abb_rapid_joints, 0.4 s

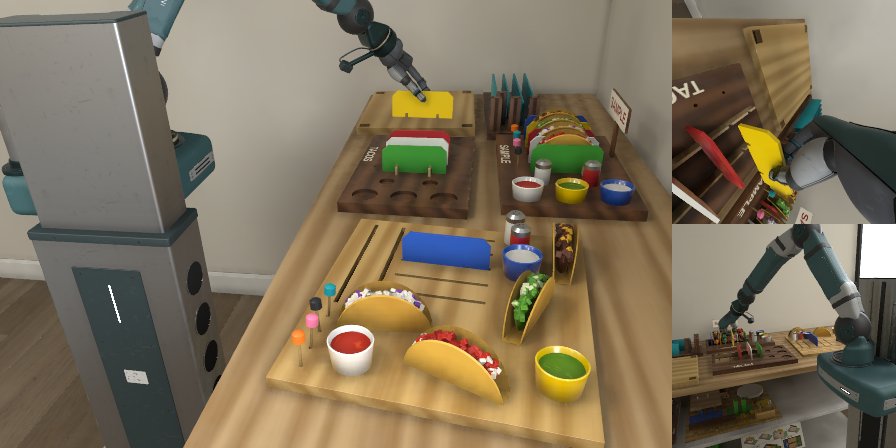R joints 56 23 109 3 -65, 377 -510 152, -24 -63 -74, 97 -14 -19, 0, tips 16 38 125, 21 52 122, 5 52 120. Torso joints 618. Base. Camera -883 -586 495, 86 20 -46, 20 -98 -6
MoveAbsJ [55.9,23.0,109.3,2.8,-65.4], vmax, fine, tool0;
g_MoveTo 0.0;
Set_thumb [15.6,37.5,124.8];
Set_index [20.5,52.5,122.4];
Set_middle [4.8,51.7,120.1];
Set_torso [617.8];
Set_base [0.0,0.0,0.0];

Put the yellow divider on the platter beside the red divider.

MoveAbsJ [55.9,22.9,109.3,2.8,-65.4], vmax, fine, tool0;
Set_thumb [15.9,53.4,119.0];
Set_index [20.1,44.9,118.8];
Set_middle [5.0,45.0,115.9];
Set_base [25.4,0.0,0.0];
